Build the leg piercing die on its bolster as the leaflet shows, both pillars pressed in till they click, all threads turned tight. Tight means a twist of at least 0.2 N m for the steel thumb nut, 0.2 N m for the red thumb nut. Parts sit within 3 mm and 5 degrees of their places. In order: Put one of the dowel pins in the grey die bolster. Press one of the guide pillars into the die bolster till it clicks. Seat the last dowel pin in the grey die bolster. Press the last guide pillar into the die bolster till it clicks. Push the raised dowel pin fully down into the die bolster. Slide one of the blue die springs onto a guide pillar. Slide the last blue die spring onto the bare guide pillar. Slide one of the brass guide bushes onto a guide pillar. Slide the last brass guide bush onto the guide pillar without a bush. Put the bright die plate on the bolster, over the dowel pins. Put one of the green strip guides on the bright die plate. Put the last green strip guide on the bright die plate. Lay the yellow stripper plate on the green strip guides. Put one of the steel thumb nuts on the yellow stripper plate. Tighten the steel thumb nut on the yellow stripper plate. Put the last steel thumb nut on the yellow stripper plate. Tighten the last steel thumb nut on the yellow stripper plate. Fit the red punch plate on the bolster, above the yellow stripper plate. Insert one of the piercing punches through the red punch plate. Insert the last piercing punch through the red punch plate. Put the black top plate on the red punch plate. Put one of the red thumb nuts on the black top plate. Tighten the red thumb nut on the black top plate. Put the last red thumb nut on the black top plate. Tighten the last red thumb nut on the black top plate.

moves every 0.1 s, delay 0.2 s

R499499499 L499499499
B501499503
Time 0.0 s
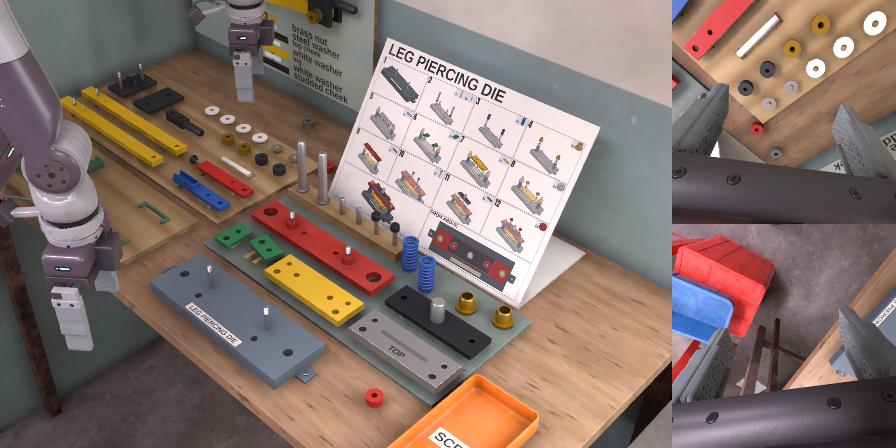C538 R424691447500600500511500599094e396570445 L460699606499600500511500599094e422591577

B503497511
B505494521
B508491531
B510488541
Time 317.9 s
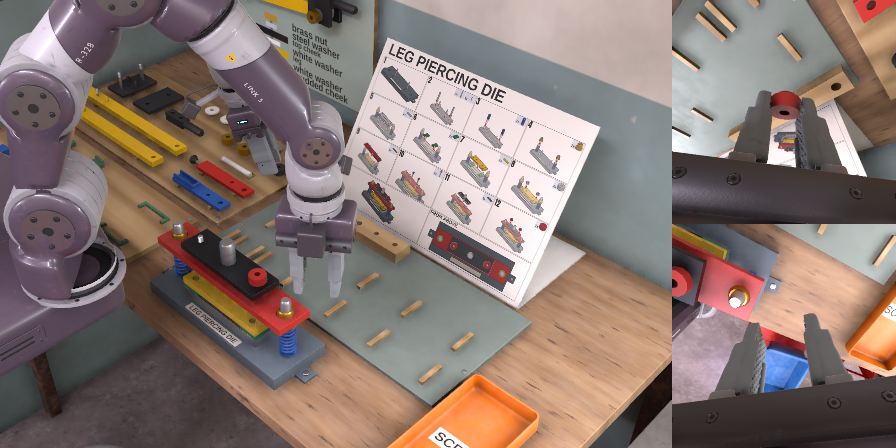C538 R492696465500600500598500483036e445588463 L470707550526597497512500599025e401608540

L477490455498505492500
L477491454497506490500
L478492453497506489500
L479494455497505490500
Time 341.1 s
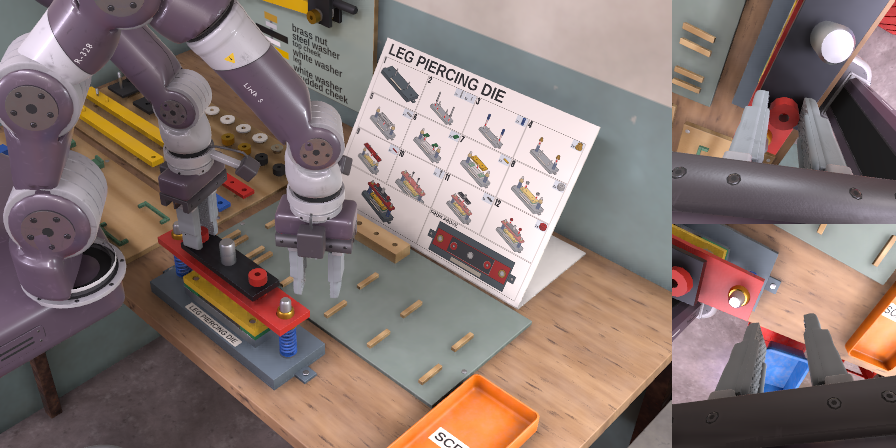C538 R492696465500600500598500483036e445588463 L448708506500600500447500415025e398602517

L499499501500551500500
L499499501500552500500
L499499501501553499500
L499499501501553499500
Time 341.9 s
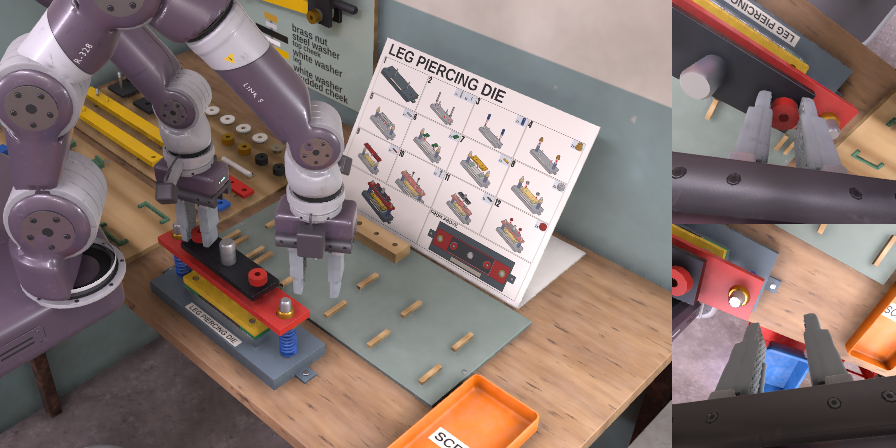C538 R492696465500600500598500483036e445588463 L447708506500600500413500550025e398602517

L500499500501553499500
L500499500501553499500
L500499500500553499500
L500499500500553500500
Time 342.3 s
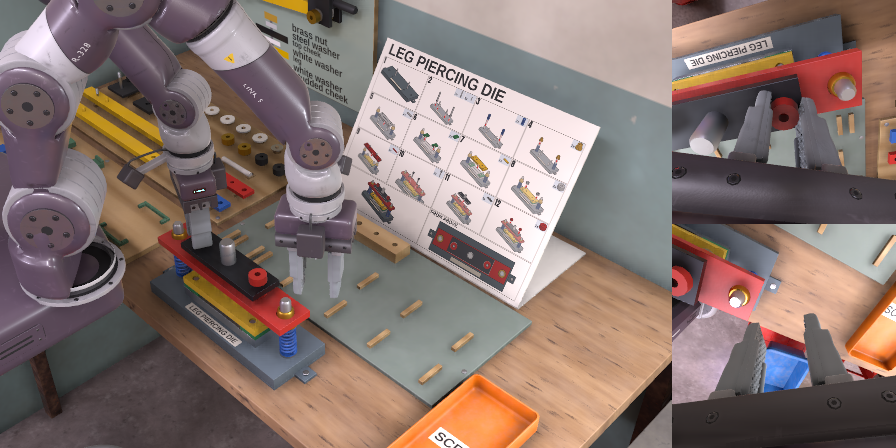C538 R492696465500600500598500483036e445588463 L447708506500600500476500597025e399602517

L500499500500552499500
L500499500500552499500
L500499500501553499500
L500499500501553499500
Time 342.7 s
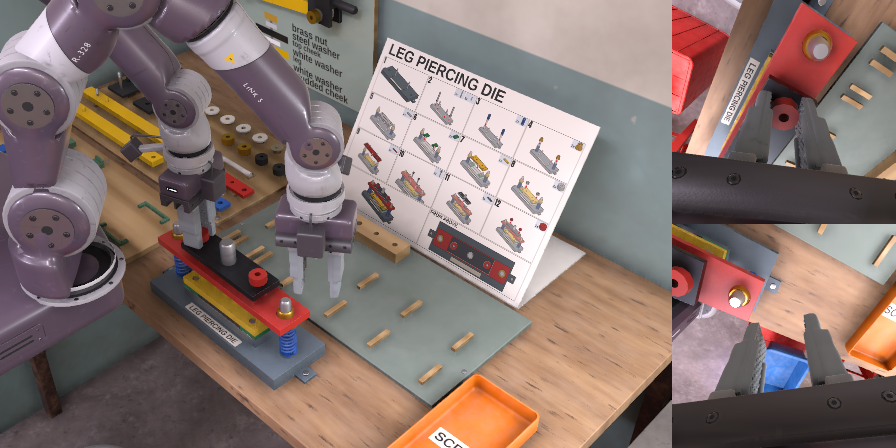C538 R492696465500600500598500483036e445588463 L447708506500600500553500585025e399602517

L500499500500552500500
L499499500500553500500
L499499500501553499500
L499499500500553499500
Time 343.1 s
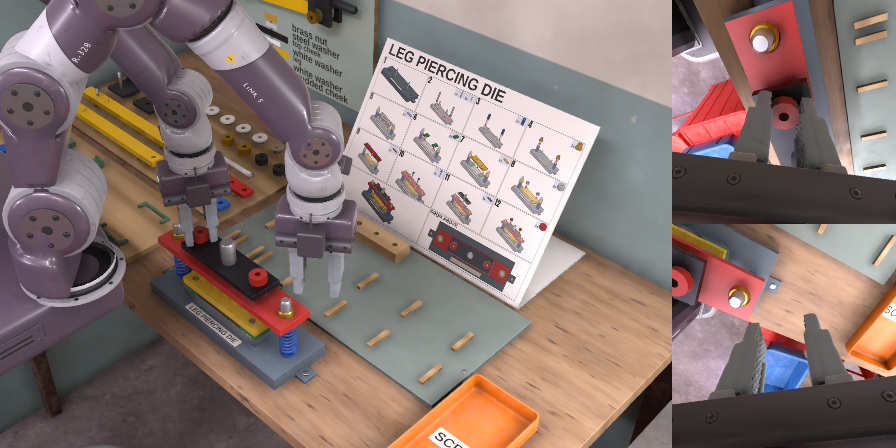C538 R492696465500600500598500483036e445588463 L447708506499600499598501520024e399602517

L499499500500552499500
L499499500500552499500
L499499500500553499500
L499499500500553499500
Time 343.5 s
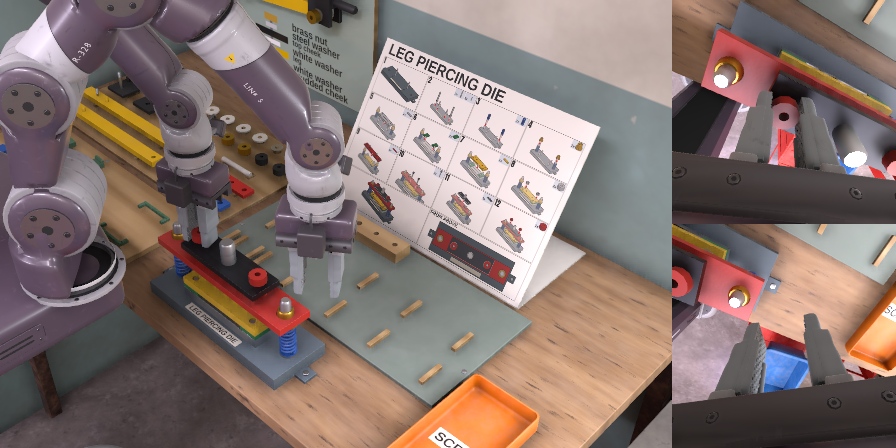C538 R492696465500600500598500483036e445588463 L447708506499600500582501443024e399602517

L499499500500553499500
L499499500500549499500
L499499500499530499500
L499499500499510499500
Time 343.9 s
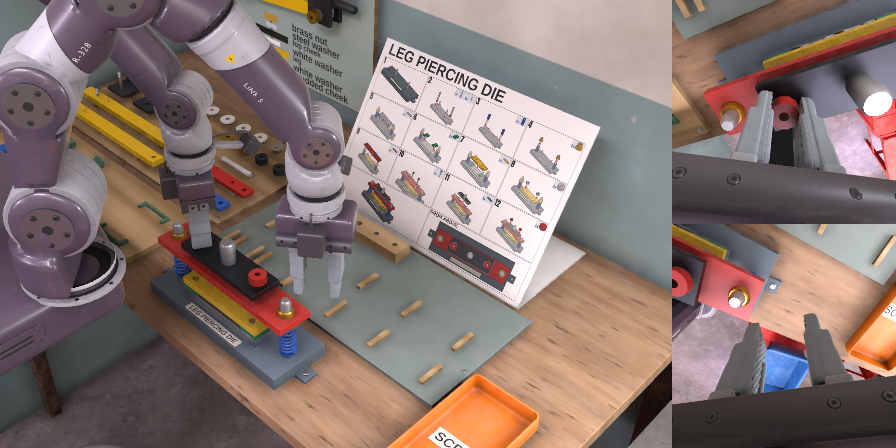C538 R492696465500600500598500483036e445588463 L447708506499600500516501401024e399602517

hold
hold
L499499500500488499511
L499499500500475499500
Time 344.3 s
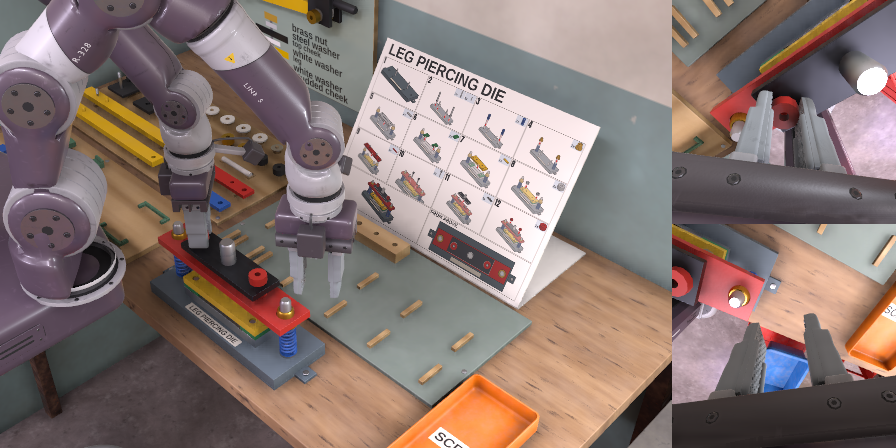C538 R492696465500600500598500483036e445588463 L447708506499600500498500400024e399602517

L499499500499462499500
L499499500499452500500
L499499500500448500500
L499499500500448500500
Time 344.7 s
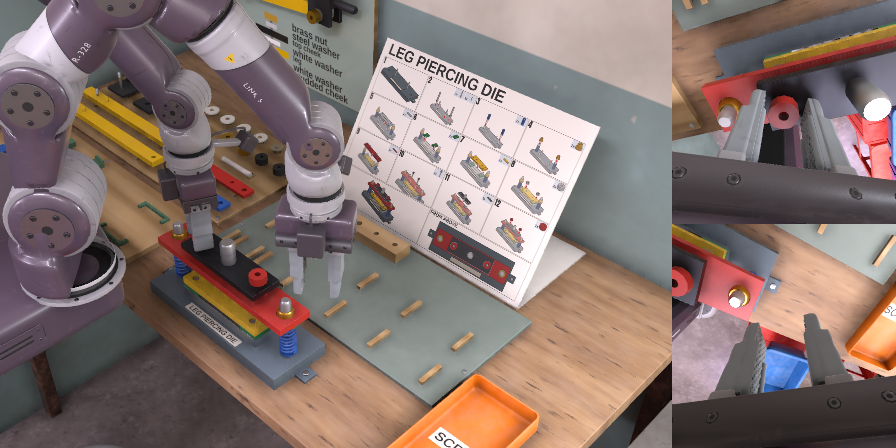C538 R492696465500600500598500483036e445588463 L447708506500600500542500409035e399602517

L499500500499448500500
L499500501499447500500
L499499501500447500500
L499499500500448500500
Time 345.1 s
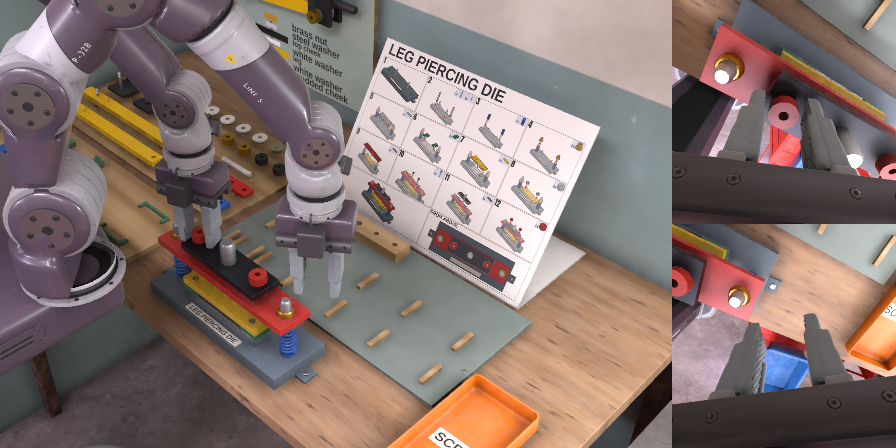C538 R492696465500600500598500483036e445588463 L447708506500600500594500467035e399602517

L499499500500448500500
L499499500499447500500
L499499500499447500500
L499499500500447501500
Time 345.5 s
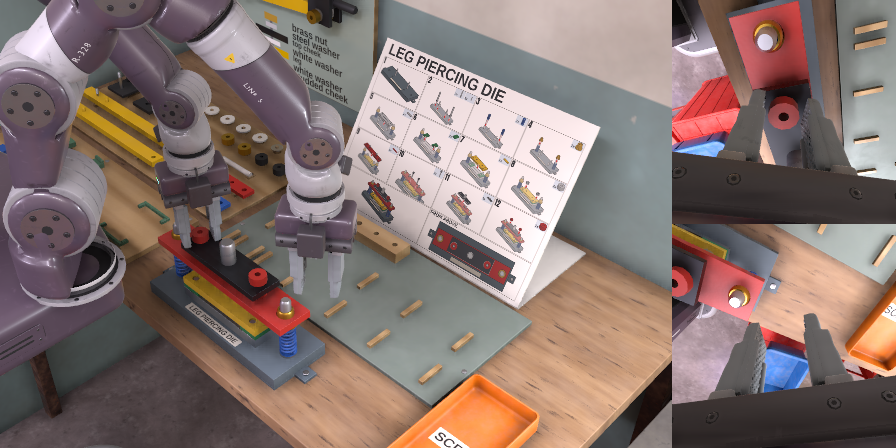C538 R492696465500600500598500483036e445588463 L447708506500600500589500545035e399602517

L499499500500448501500
L499499500499448500500
L498500500499447500500
L498500500500447500500
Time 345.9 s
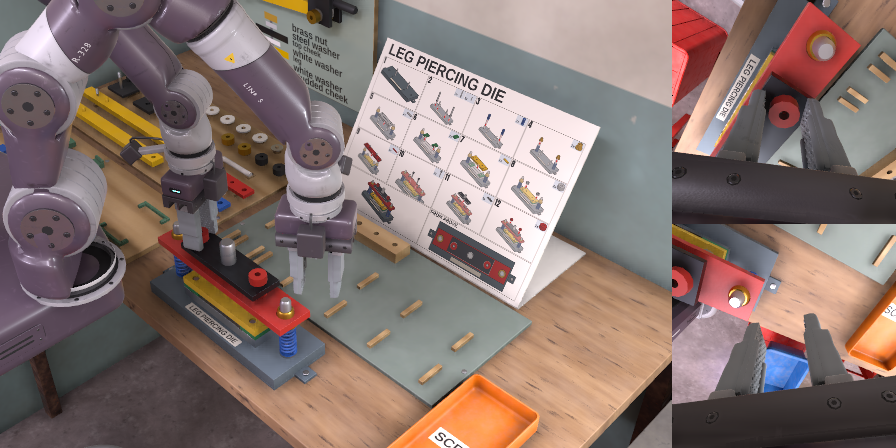C538 R492696465500600500598500483036e445588463 L448708506500600500529500596035e399602517

L499499500500448500500
L499499500499448500500
L499499501499447500500
L499499501500447500500
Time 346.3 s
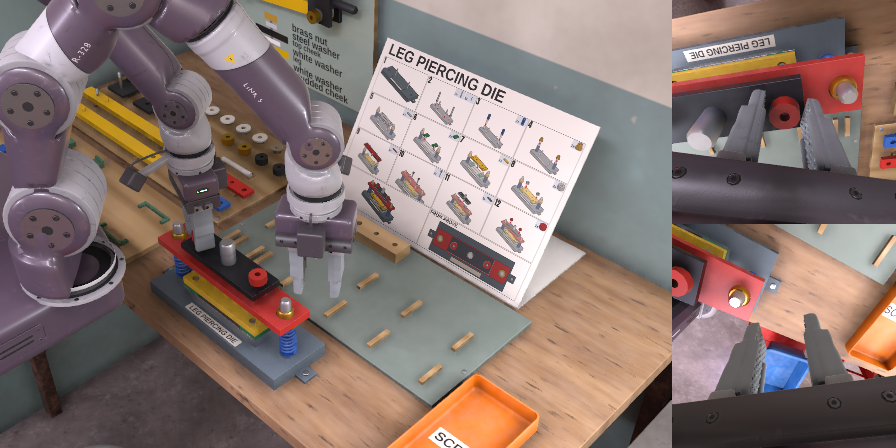C538 R492696465500600500598500483036e445588463 L447708506500600500451500587035e399602517

L499499500500447500500
L499499500500448500500
L499499500500448500500
L499499500499447500500
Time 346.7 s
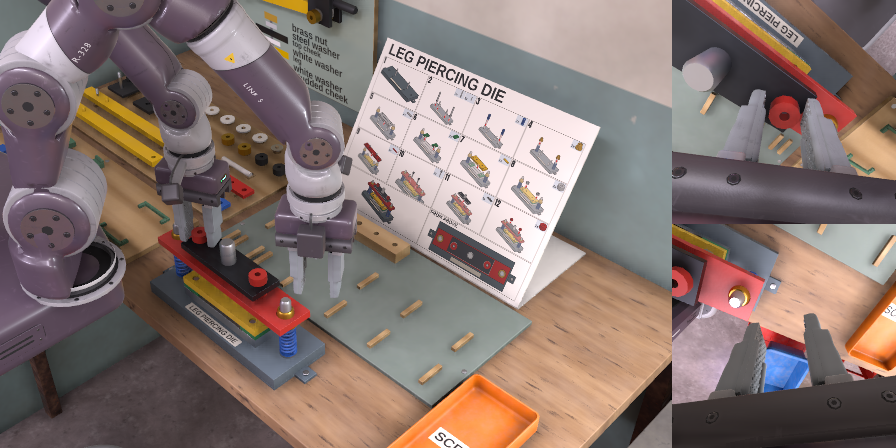C538 R492696465500600500598500483036e445588463 L447708506500600500403500524035e399602517

L498500500499447500500
L498500500500448500500
L499499500500448500500
L499499500500451500500
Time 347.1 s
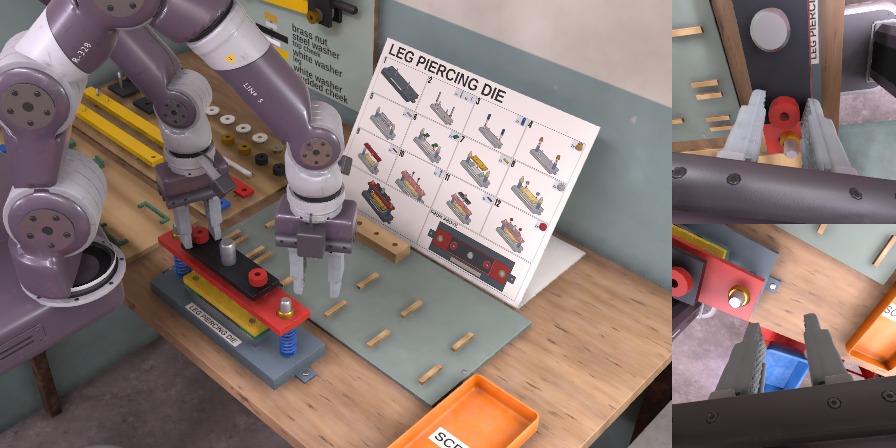C538 R492696465500600500598500483036e445588463 L447708506500600500416500446035e399602517

L499499500500470500500
L499499500500490500500
hold
hold
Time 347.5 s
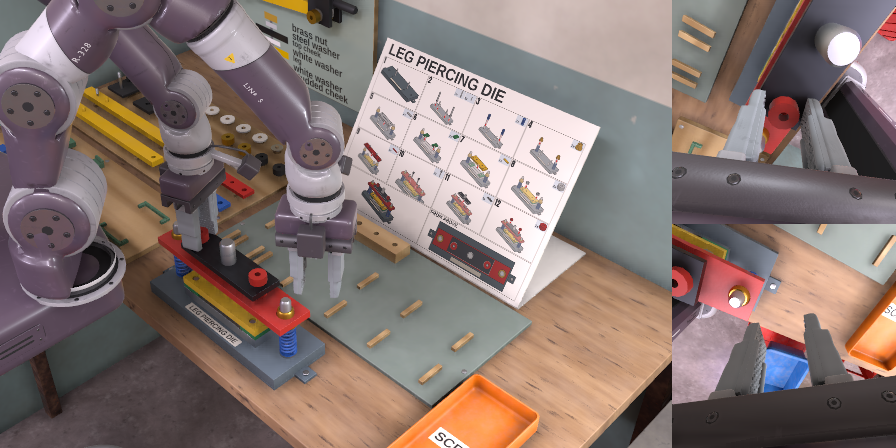C538 R492696465500600500598500483036e445588463 L447708506500600500458500409035e399602517

L499500500500512499466
L499500500500525499500
L499499501500538500500
L499499501500548500500
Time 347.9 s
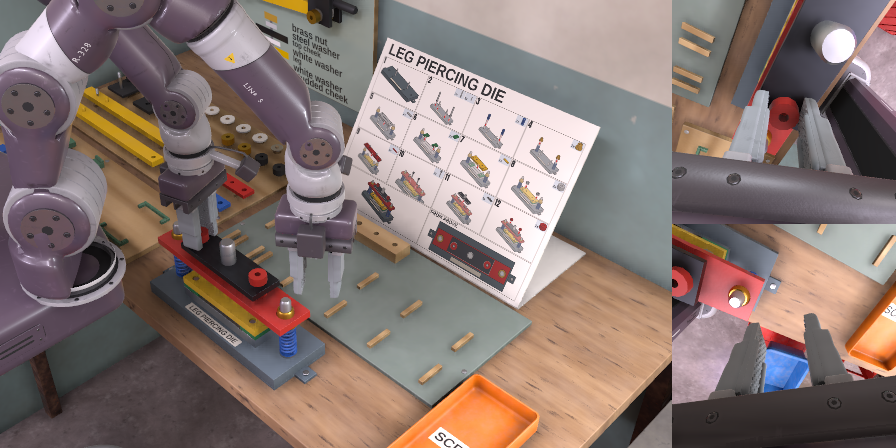C538 R492696465500600500598500483036e445588463 L447708506500600500447500415025e399602517

L499499500501551500500
L499499501501552499500
L499499501500553499500
L499499501500553500500
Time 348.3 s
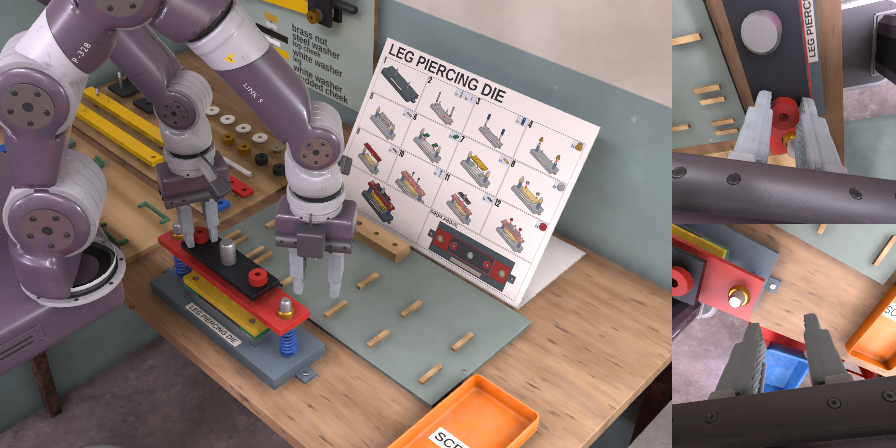C538 R492696465500600500598500483036e445588463 L447708506500600500404500471025e399602517

L499499501501553499500
L499499501501552499500
L499499501500552500500
L499499500500553500500
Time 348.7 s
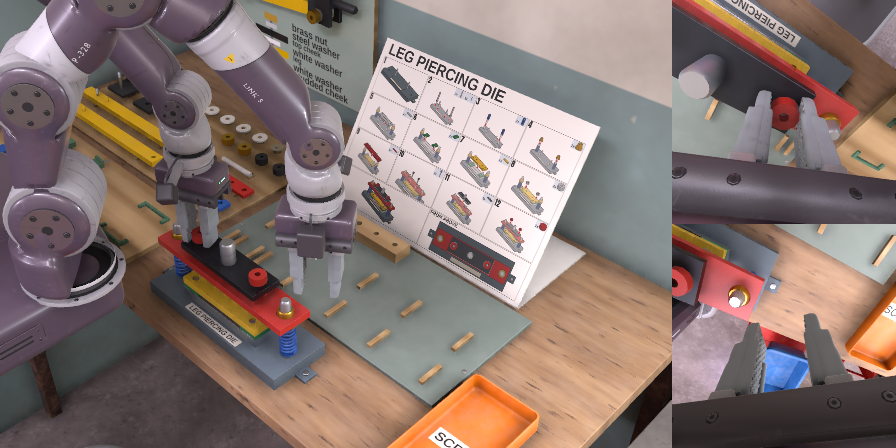C538 R492696465500600500598500483036e445588463 L447708506500600500413500550025e399602517

L499499500501553499500
L499499500501553499500
L499499500500552500500
L500499500500552500500
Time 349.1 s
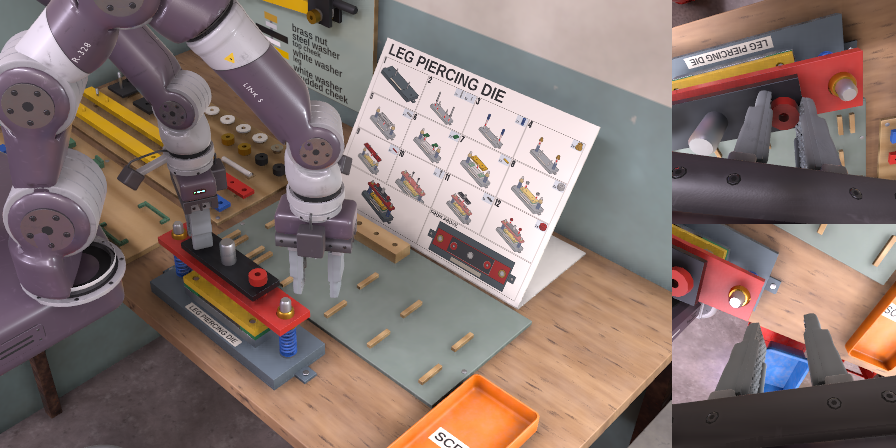C538 R492696465500600500598500483036e445588463 L447708506500600500476500597025e399602517

L500499500500553500500
L499499500501553499500
L499499500501552499500
L499499500500553500500
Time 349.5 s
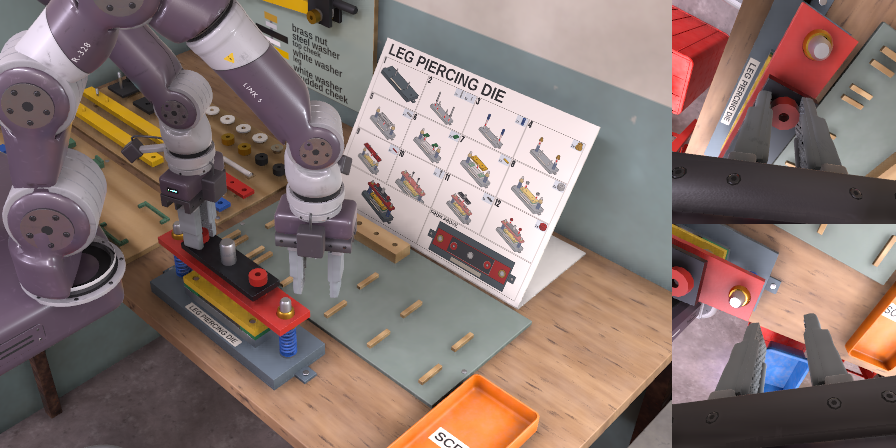C538 R492696465500600500598500483036e445588463 L447708506500600500553501585025e399602517

L499499500500553500500
L499499500500552499500
L499499500500552499500
L499499501500553499500
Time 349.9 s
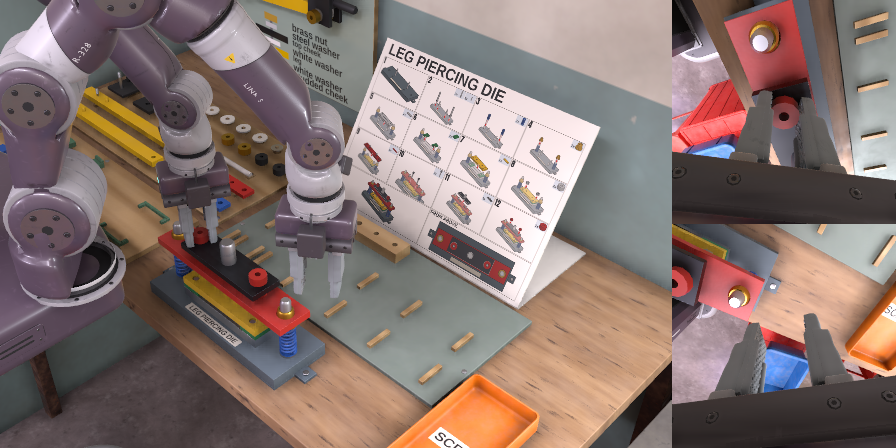C538 R492696465500600500598500483036e445588463 L447708506500600500598500520024e399602517

L499499501500553499500
L499499500501553499500
L499499500500553499500
L499499501500552499500
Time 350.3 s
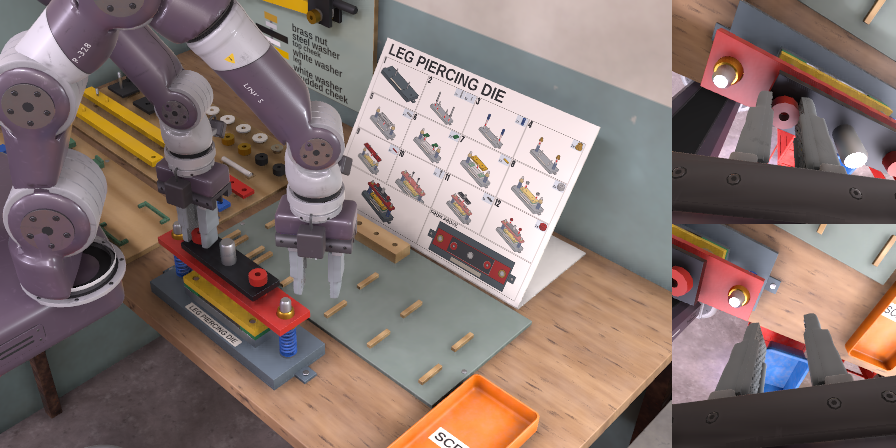C538 R492696465500600500598500483036e445588463 L447708506499600500582501443024e399603517

L499499500500552499500
L499499500500549499500
L499499500500530499500
L499499500499510499500
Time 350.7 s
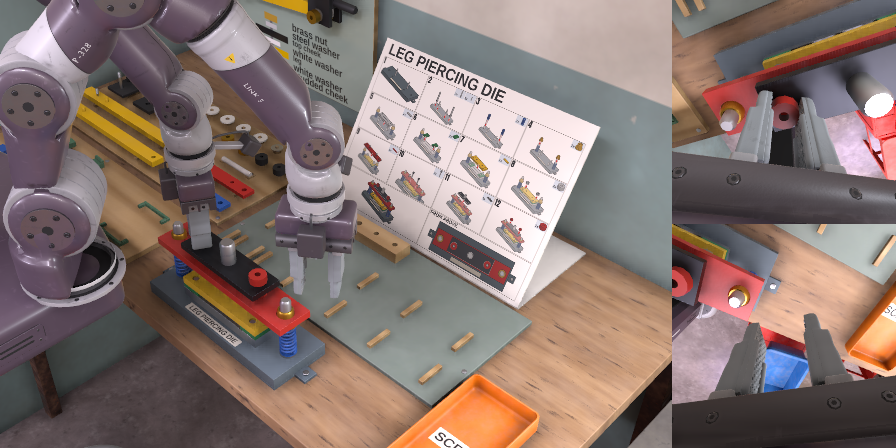C538 R492696465500600500598500483036e445588463 L447708506499600500516500401024e399603517

hold
L499499500500501499500
hold
hold
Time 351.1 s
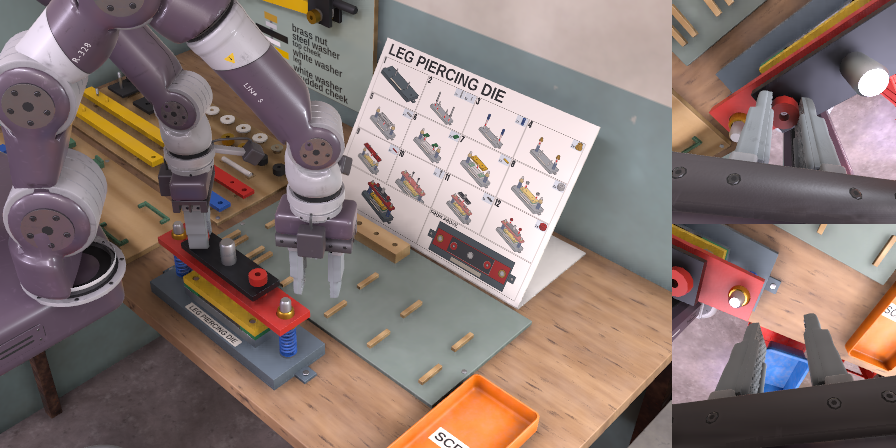C538 R492696465500600500598500483036e445588463 L447708506500600500499500400024e399603517

L499499500500488500511
L499499500500475500500
L499499500500465499500
L499499500500458499500
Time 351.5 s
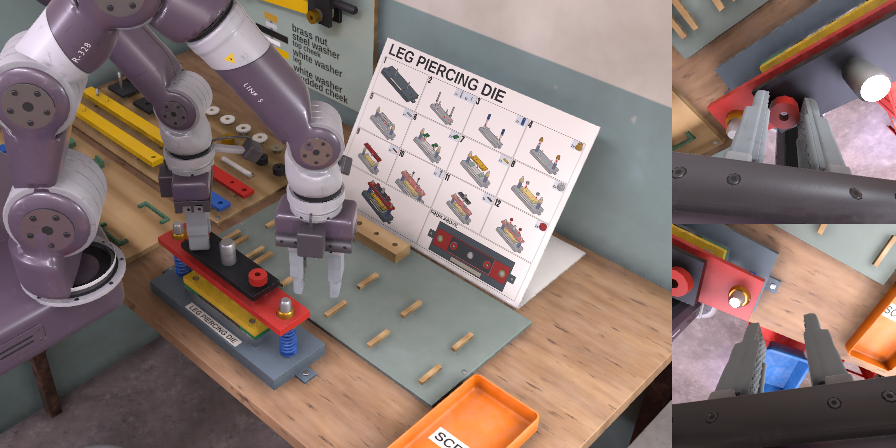C538 R492696465500600500598500483036e445588463 L447708506500600500512500401035e399602517

L499499500499454500500
L499499501499453500500
L499500501500454500500
L499500500500454500500
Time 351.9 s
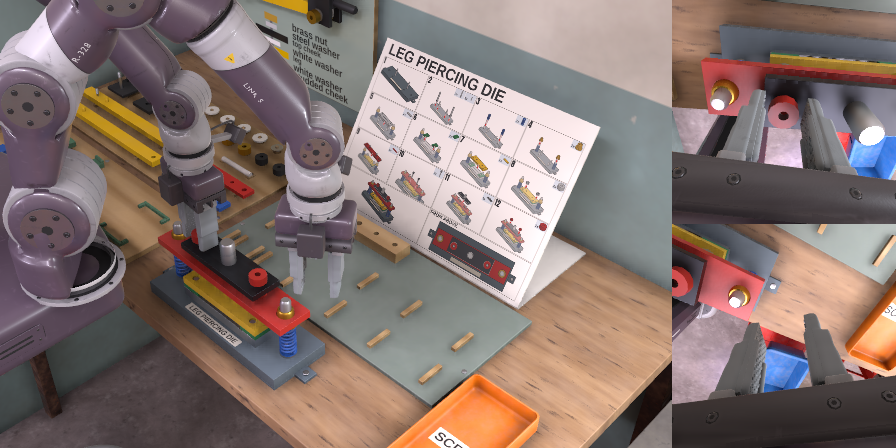C538 R492696465500600500598500483036e445588463 L447708506500600500569500428035e398602517

L499499500500453500500
L499499500499453500500
L499499500499454500500
L498499500500454501500
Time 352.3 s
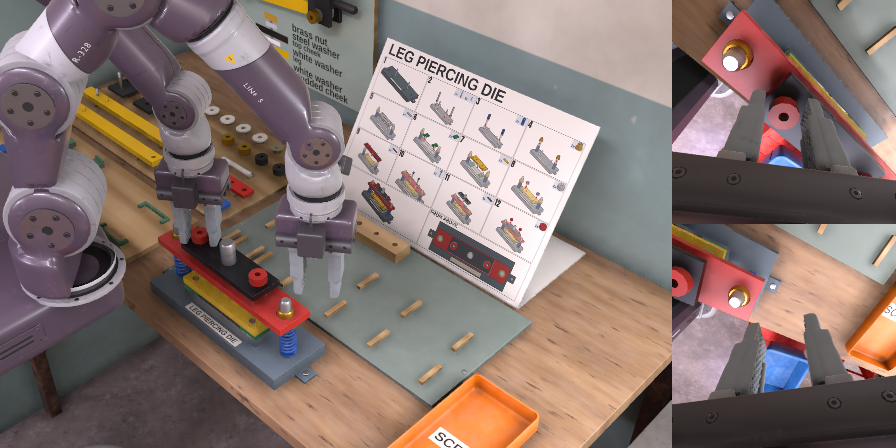C538 R492696465500600500598500483036e445588463 L448708506500600500600500491035e398602517

L499499500500454501500
L499499500500457500500
L499499500500473500500
hold
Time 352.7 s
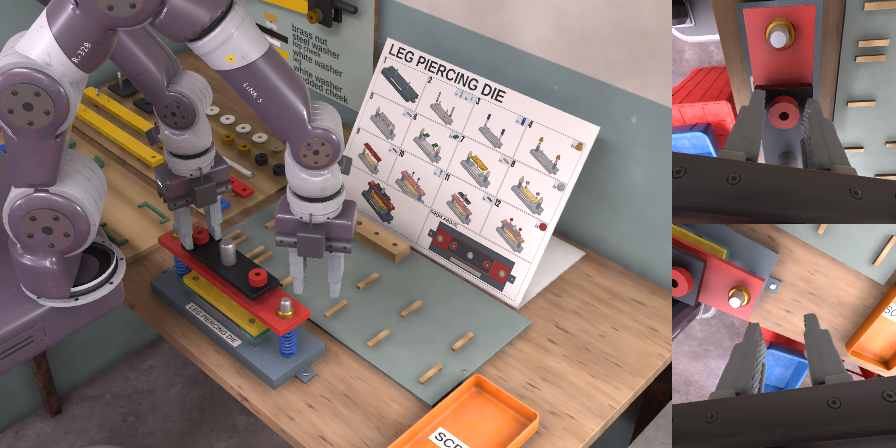C538 R492696465500600500598500483036e445588463 L448708506500600500582500558035e399603517

L499500501500499500500
hold
L499499500500502499466
L499499500500512499500
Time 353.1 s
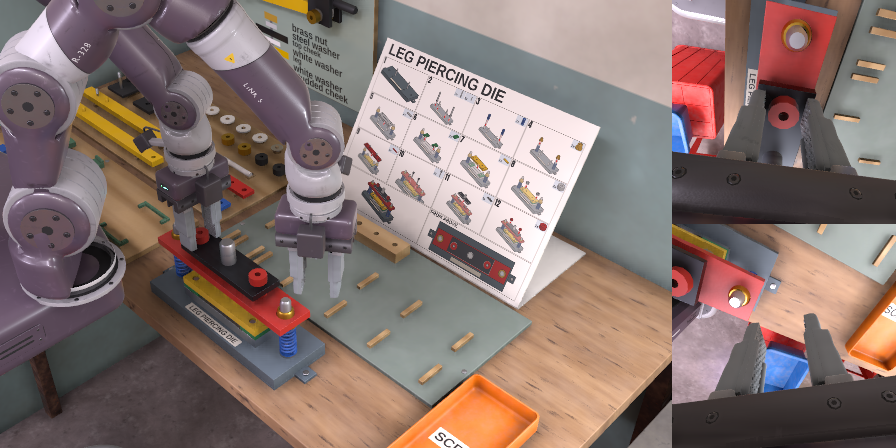C538 R492696465500600500598500483036e445588463 L448708506500600500572500570035e399603517

L499499500500523500500
L499499500500535500500
L499499500500543500500
L499499500500546500500
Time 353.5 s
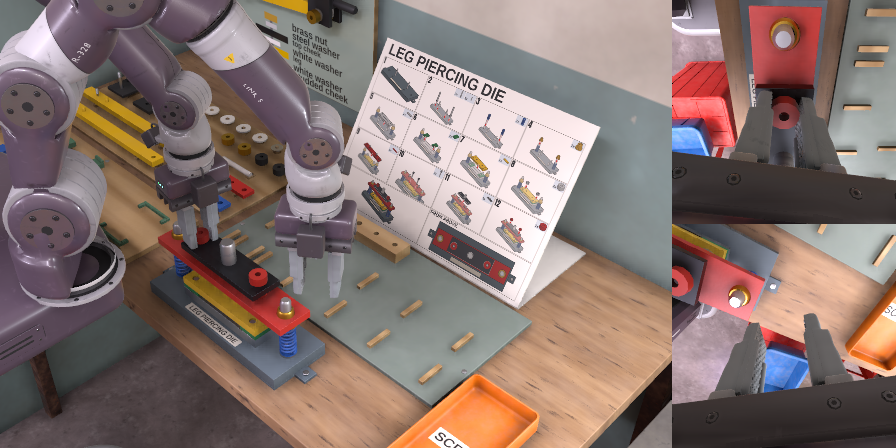C538 R492696465500600500598500483036e445588463 L447708506500600500586500550024e399602517

L499499500500548500500
L499499501500548499500
L499499501501544499500
L499499500501527499500
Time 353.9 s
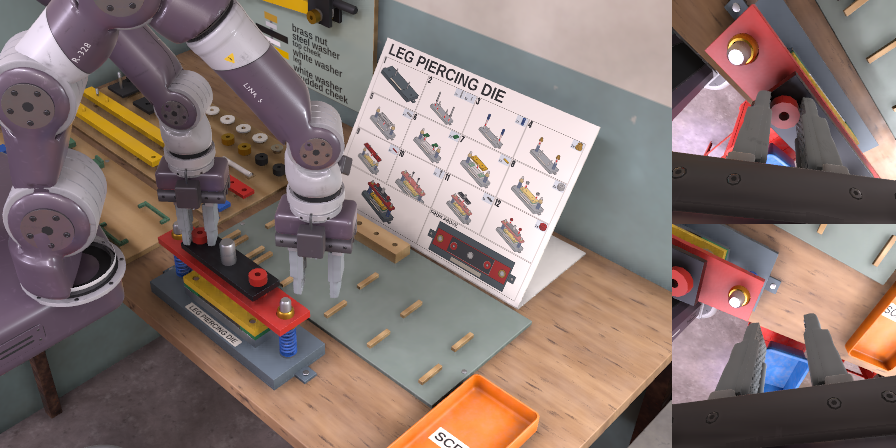C538 R492696465500600500598500483036e445588463 L447708506499600499599500483026e399603517

L499499499500510500500
hold
L499499500
L499499500500501499513
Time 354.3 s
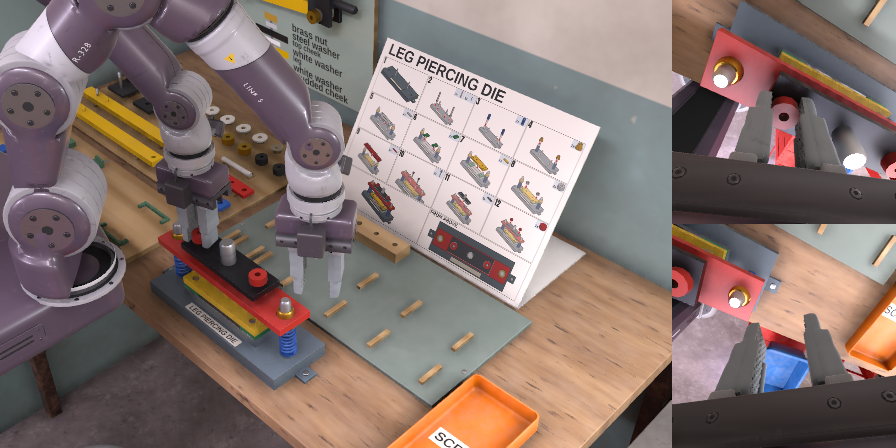C538 R492696465500600500598500483036e445588463 L447708506500600500588500453024e399603517

hold
L498500500500501500500
hold
hold
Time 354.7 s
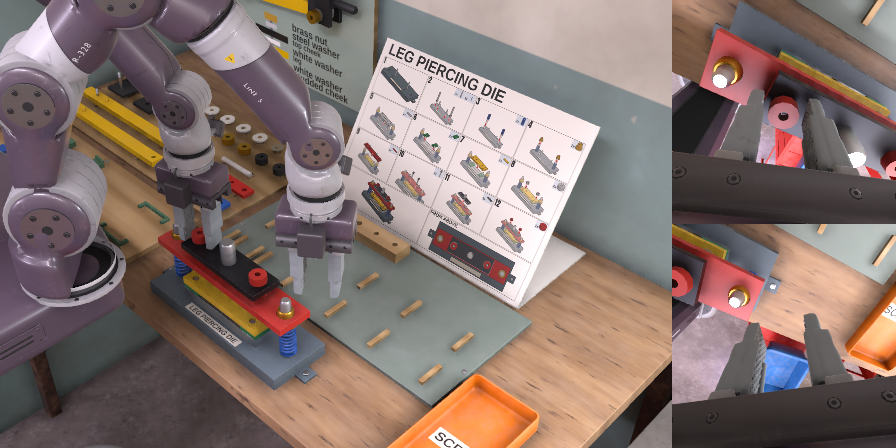C538 R492696465500600500598500483036e445588463 L447708506500600500588500452037e398602517

hold
L499488501
L498475502
L492468510
L486465521
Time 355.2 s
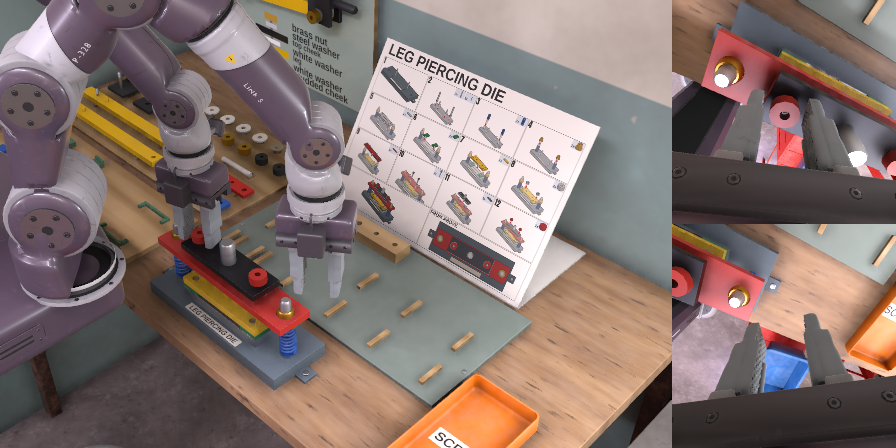C538 R492696465500600500598500483036e445588463 L447707506500600500588500452037e398601518

L480468530
L476474537
L474481541
L473486542
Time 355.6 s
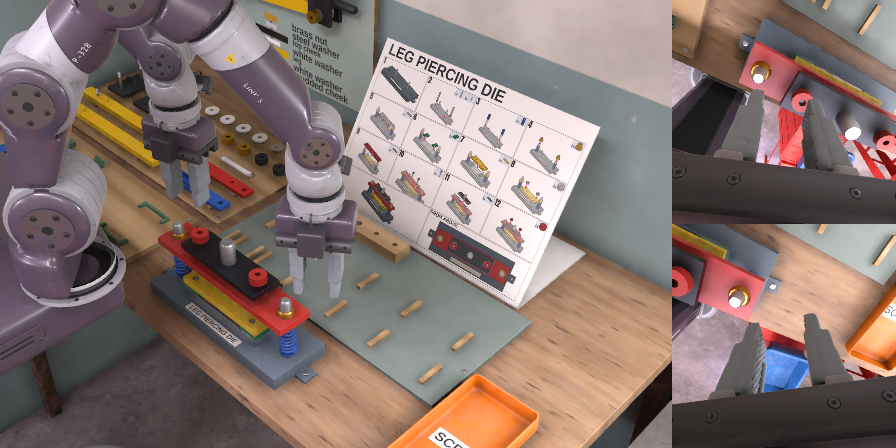C538 R492696465500600500598500483036e445588463 L442692514501600500588499452037e387593523

L473492542
L474497539501499501500
L480504530
L487508520
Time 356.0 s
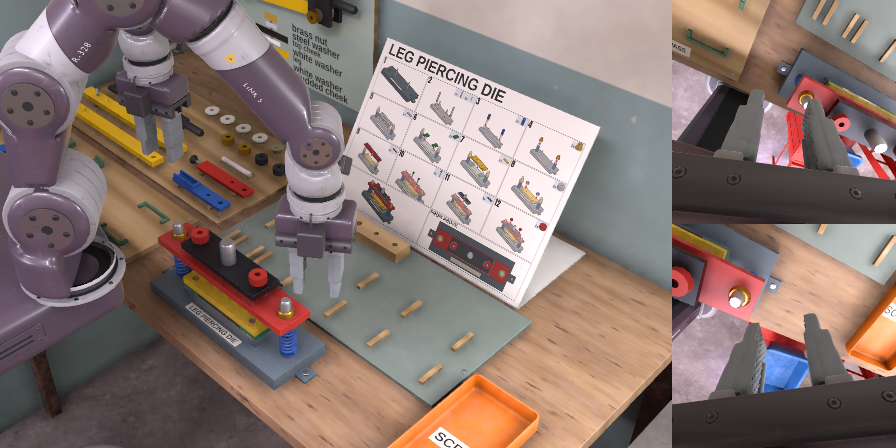C538 R492696465500600500598500483036e445588463 L431686532501600499588499452037e376587530

L493506510
hold
hold
hold
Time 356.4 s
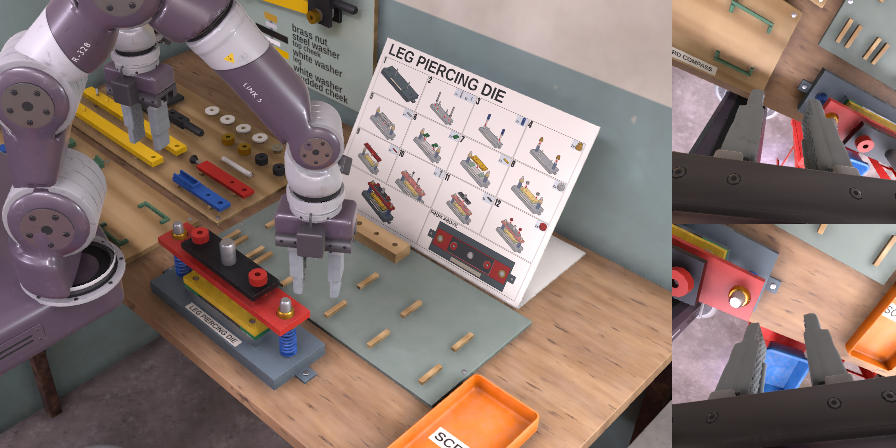C538 R492696465500600500598500483036e445588463 L426688542500600499588500453037e373586533

R504493495
R510487490
R514483486
R515481484
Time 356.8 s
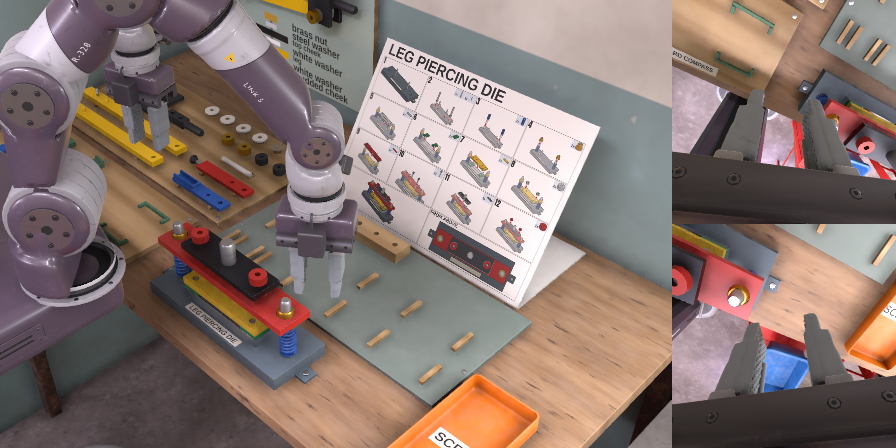C538 R493695464500600500599500483036e445588463 L426688542500600500588500453037e373586533

R513483485
R510487489
R505493495
hold
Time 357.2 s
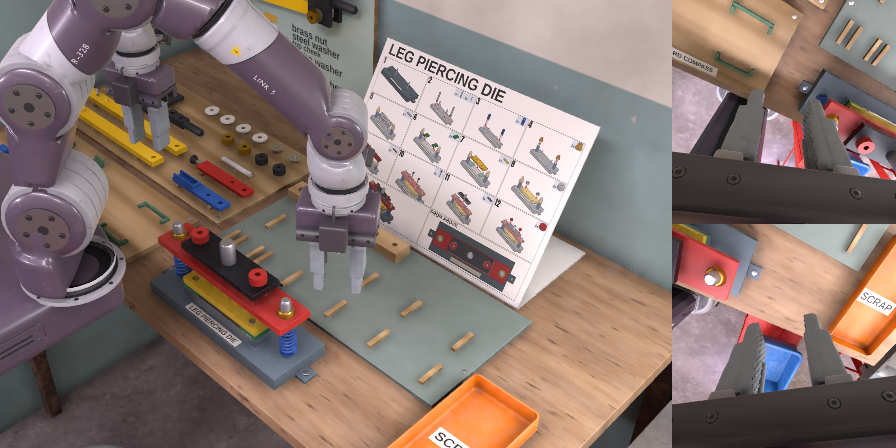C538 R500688457500600500598500483036e445587460 L426688542500600500588500453037e373586533

hold
R498499500
hold
hold
hold
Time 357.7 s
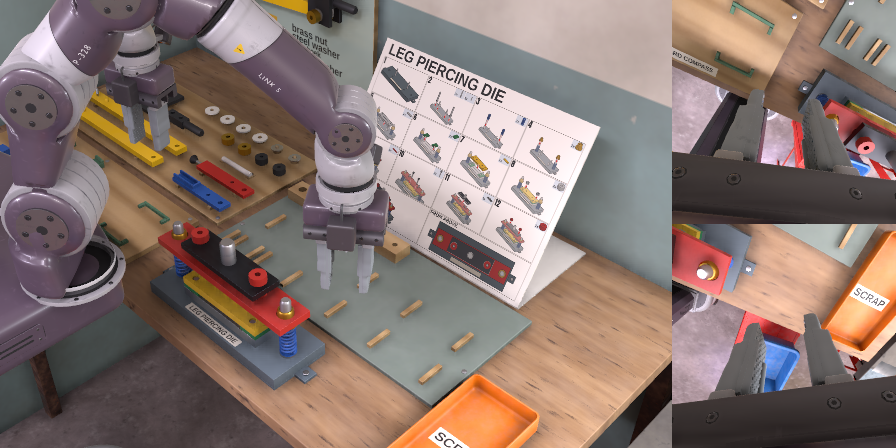C538 R501686456500600500598500483036e446587460 L426688542500600500588500453037e373586533

hold
hold
hold
hold
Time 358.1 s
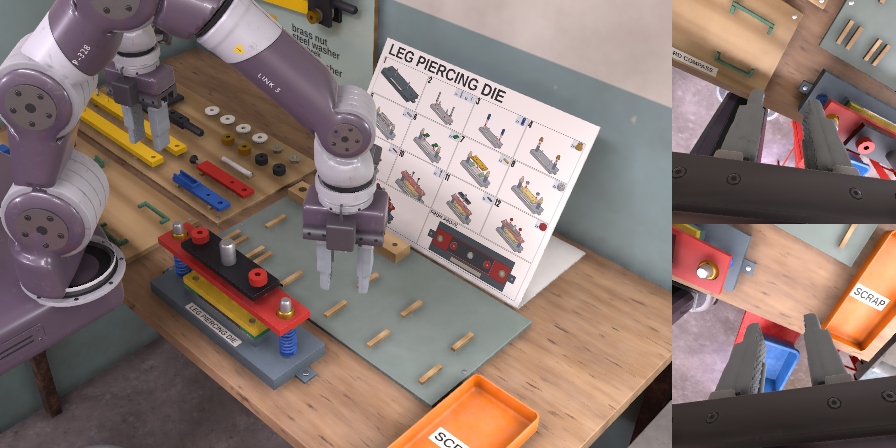C538 R501686456500600500598500483036e446587460 L426688542500600500588500453037e373586533

hold
hold
hold
hold
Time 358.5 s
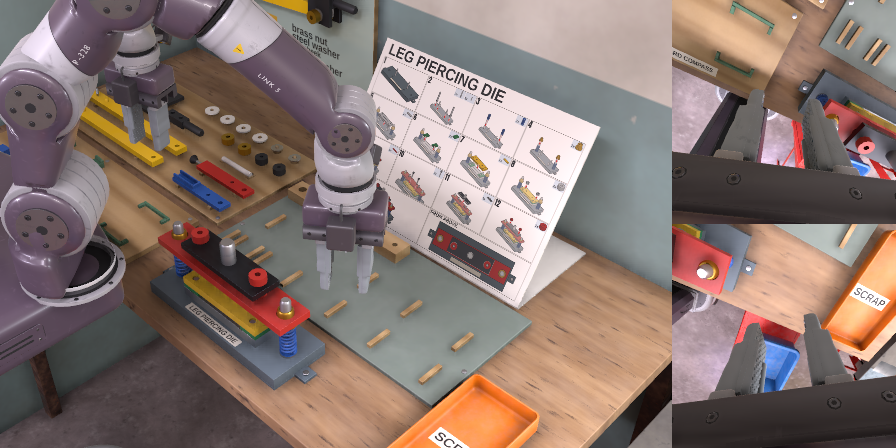C538 R501686456500600500598500483036e446587460 L426688542500600500588500453037e373586533

done
